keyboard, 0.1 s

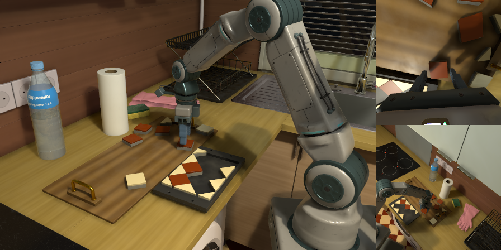R 1 510 990, 0 100 0, 18 0 98, 58. Base. Camera 559, 1 43 90, 100 -2 0

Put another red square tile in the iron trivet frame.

> f3
